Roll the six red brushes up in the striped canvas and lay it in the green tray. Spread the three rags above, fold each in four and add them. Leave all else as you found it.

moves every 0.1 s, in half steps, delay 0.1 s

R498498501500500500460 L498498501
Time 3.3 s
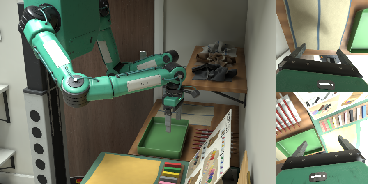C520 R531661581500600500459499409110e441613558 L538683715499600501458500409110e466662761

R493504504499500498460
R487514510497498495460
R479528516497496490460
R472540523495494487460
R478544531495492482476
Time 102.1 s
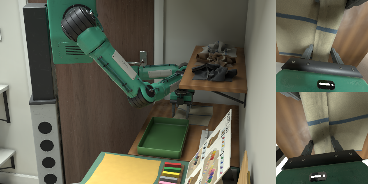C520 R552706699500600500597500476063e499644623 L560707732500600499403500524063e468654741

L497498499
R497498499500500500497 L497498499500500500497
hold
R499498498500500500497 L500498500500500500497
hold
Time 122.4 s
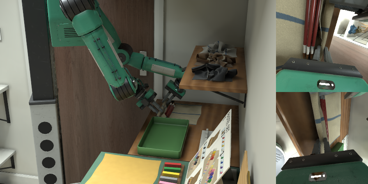C520 R526702706572567481565426484012e479636628 L533703739444582514421443520014e475630744

hold
R499498498502500499496
hold
hold
R499492498
R499488498
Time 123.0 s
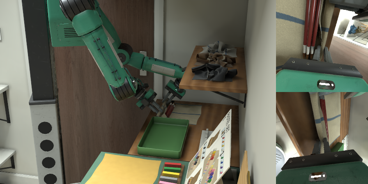C520 R527702706572567482565426484012e479636627 L533703739444582514421443520014e475630744

R500490500
R500494500
hold
hold
R497498499 L496498498502498499510
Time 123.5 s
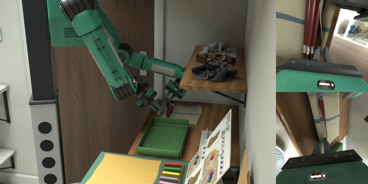C520 R527700706572567482565426484012e479636627 L533702739444582514421443521014e475630744

hold
R497498499500500500500 L497498499500500500500
hold
hold
hold
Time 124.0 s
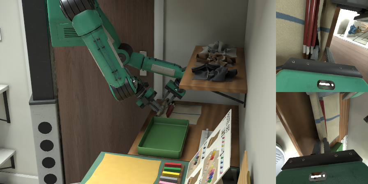C520 R527700706572567482565426484012e479636627 L533703739444582514421443520024e475630744

hold
hold
L499498498
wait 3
L504488495
L510476494500500496500
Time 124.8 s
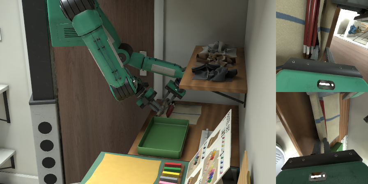C520 R527700706572567482565426484012e479636627 L533702739444582514421442520024e476630744

L515466494498500492500
L512464498498500488500
L508472498495500480500
L502484499492500470500
L496490500492500466500
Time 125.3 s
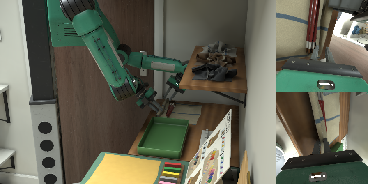C520 R527700706572567482565426484012e479636627 L537695738455589511414454522024e469634747

L494490501492500466500
L494494501492500466500
L493496500490500467500e432524509
L491498500490500467500
L493500500491498464500
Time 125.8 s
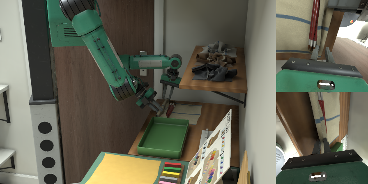C520 R527700706572567482565426484012e479636627 L535694738485599503404485524024e450641751

L493504500491498464500
L494506501492500466500
L492506502492500466500
L493506500492500466500
L491504500491500464500
